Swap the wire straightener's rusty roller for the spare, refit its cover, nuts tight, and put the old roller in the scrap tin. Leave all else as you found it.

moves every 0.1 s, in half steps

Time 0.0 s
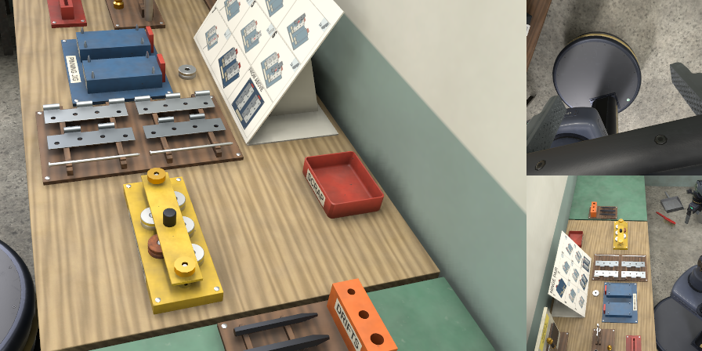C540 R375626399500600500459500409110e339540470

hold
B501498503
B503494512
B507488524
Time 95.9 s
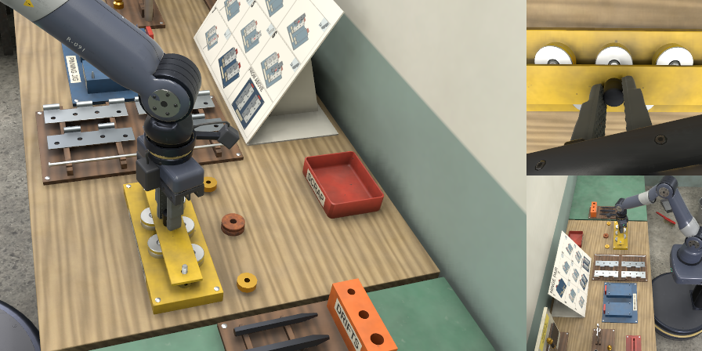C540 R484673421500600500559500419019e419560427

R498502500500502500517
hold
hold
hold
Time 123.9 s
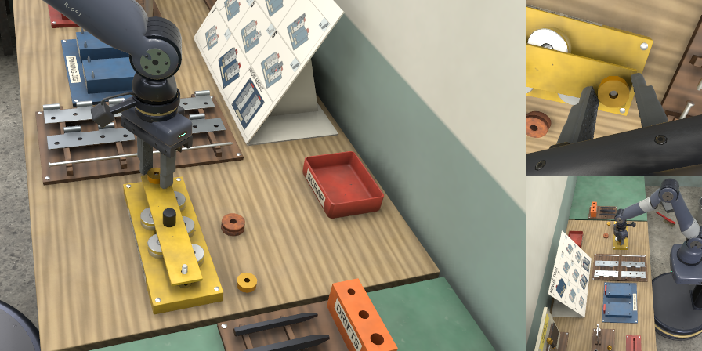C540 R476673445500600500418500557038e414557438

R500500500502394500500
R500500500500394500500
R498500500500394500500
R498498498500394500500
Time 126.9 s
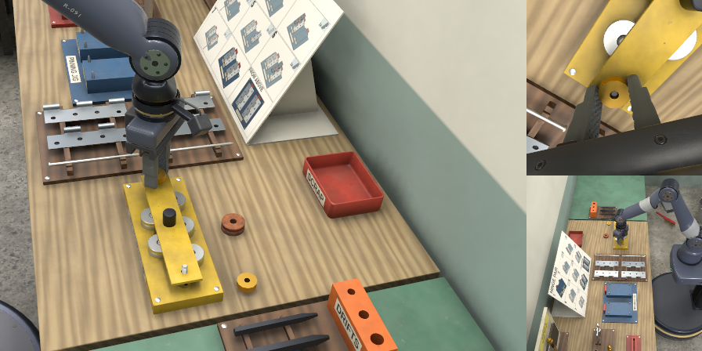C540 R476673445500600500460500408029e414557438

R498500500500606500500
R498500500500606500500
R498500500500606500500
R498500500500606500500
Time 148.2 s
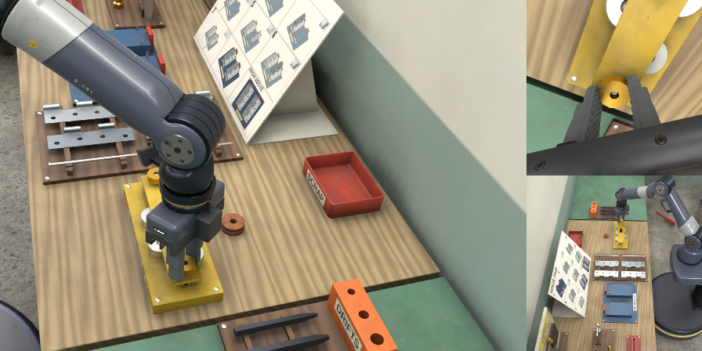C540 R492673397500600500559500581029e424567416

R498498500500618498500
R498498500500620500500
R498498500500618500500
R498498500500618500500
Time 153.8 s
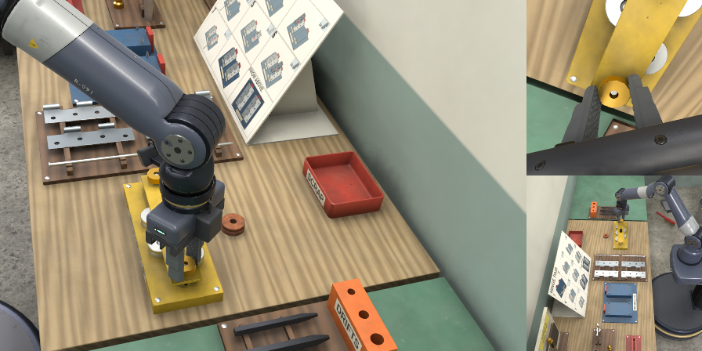C540 R492673397500600500548500588030e424567416

hold
hold
hold
R498500500500550500500
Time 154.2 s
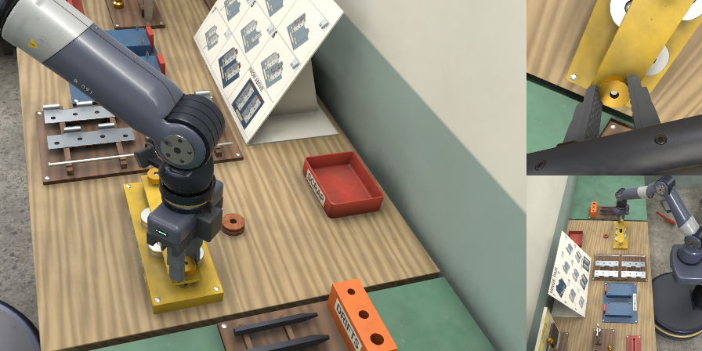C540 R492673397500600500550500586029e424567416

R498500500500600500500
R498500500500618500500
R498500500500618500500
R498500500500620500500
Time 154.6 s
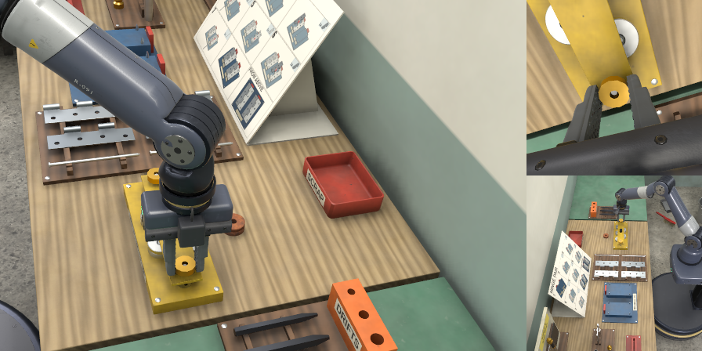C540 R492673397500600500599500515029e424567416

R498500500500616500500
R498500500500616500500
R498500500500620500500
R498500500500618500500
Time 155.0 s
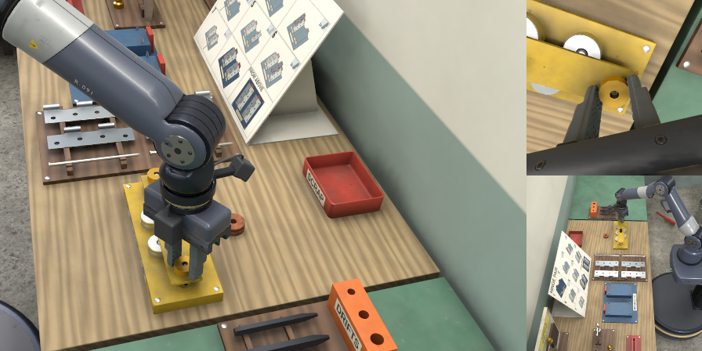C540 R492673397500600500573500432029e424567415

R498500500500618500500
R498500500500618500500
R498500500500618500500
R498500500500620500500
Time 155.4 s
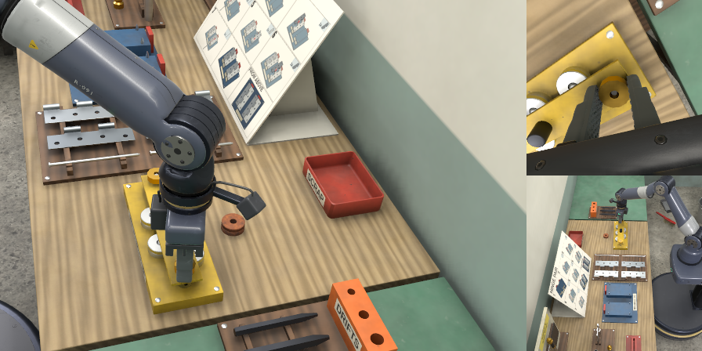C540 R492673397500600500493500400029e424567415

R498500500500618500500
R498500500500618500500
R498500500500620500500
R498500500500618500500
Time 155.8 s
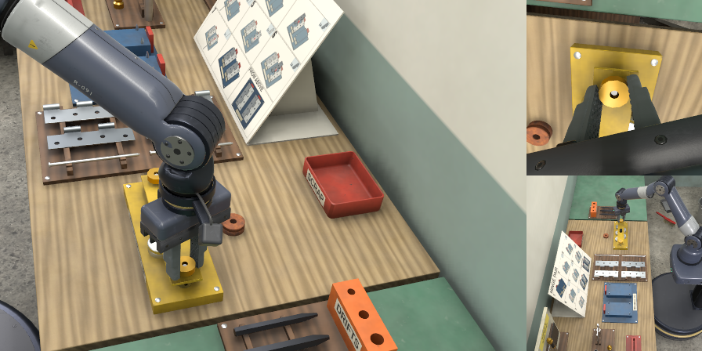C540 R492673397500600500417500444029e424567415

R498500500500618500500
R498500500500618500500
R498500500500618500500
R498500500500618500500
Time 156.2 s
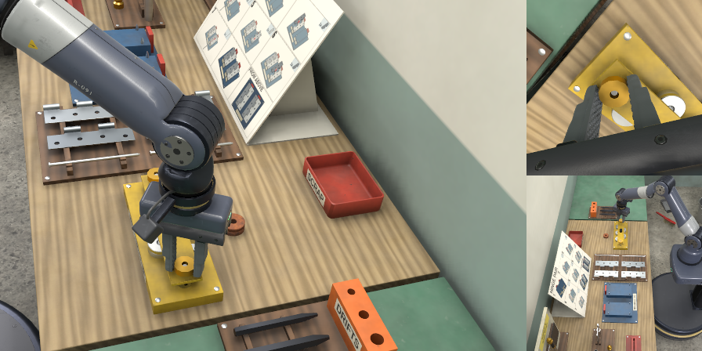C540 R492673397500600500404500529029e424567415

R498500500500618500500
R498500500500620500500
R498500500500616500500
R498500500500618500500
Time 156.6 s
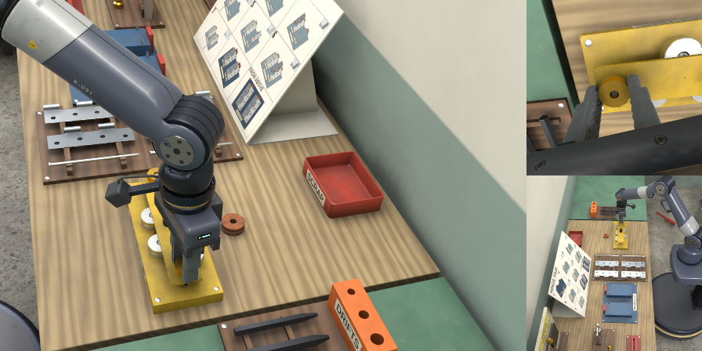C540 R492673397500600500464500593029e424567415

R498500500500612500510
R498500500500568500508
R500498500500524500500
hold
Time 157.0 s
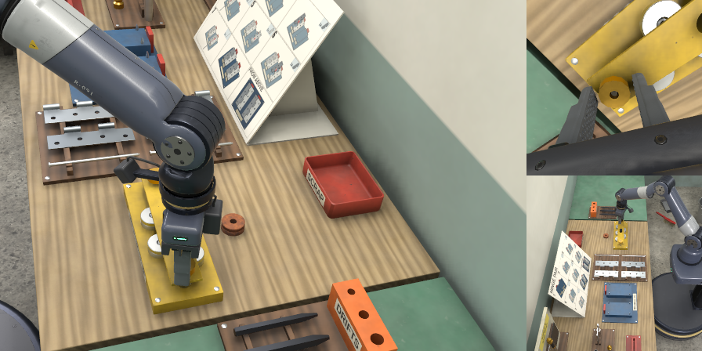C540 R492673397500600500505500600039e424567415

R498498500500492500500
R498498500500456500500
R500498500500416500500
R500498500500398500500
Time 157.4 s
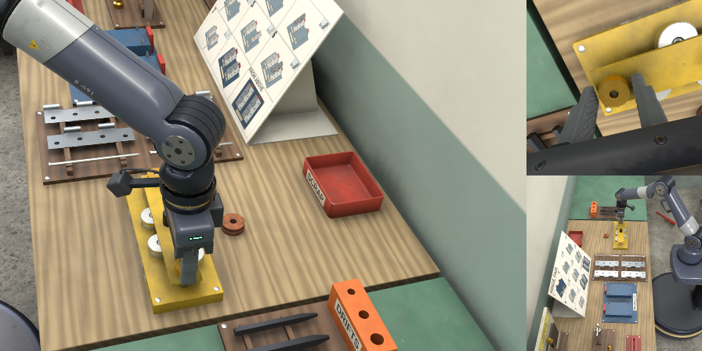C540 R492673397500600500463500593037e424567416

R498500500500394500500
R498500500500396500500
R498498500500396500500
R498498500500396500500
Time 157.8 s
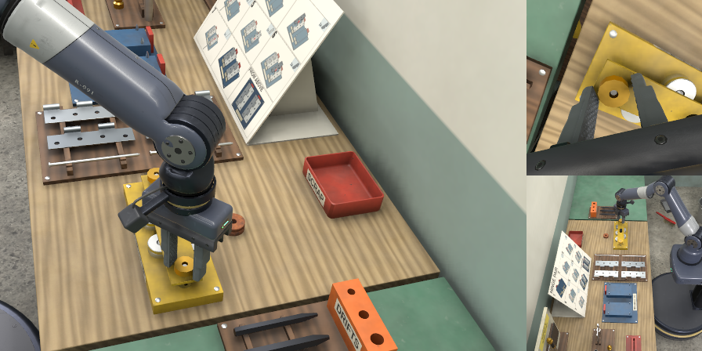C540 R492673397500600500407500538037e424567416

R498498500500394500500
R498498498502394500500
R498498498502396500500
R500500500500394500500
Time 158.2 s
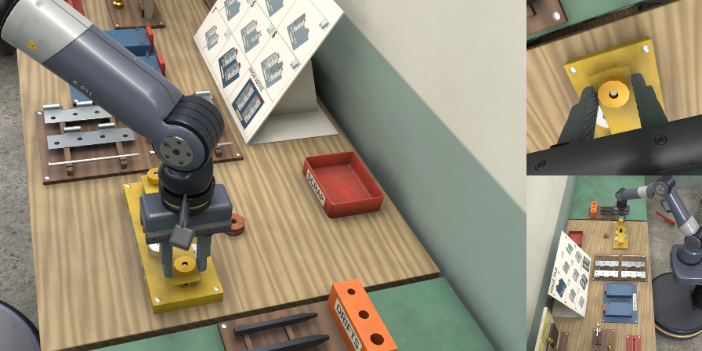C540 R492673397500600500409500459037e424567415

R500500500500396500500
R498498500500396500500
R498498500500396500500
R498498500500396500500
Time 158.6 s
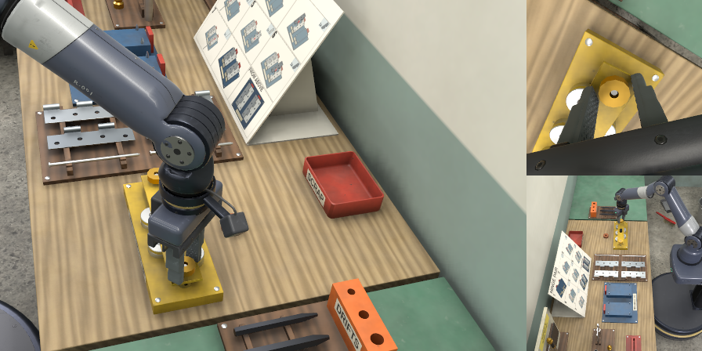C540 R492673397500600500465500406037e424567415

R498500500500394500500
R498498500500394500500
R498498500500402500463
R500498500500440500500
